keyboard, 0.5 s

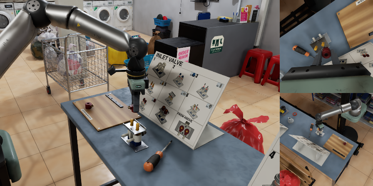R -5 443 823, 0 100 0, -18 -1 98, 29. Base. Camera 582, 1 43 90, 100 -3 0

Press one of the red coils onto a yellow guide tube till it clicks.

> d9 f11 s43 q22 x28
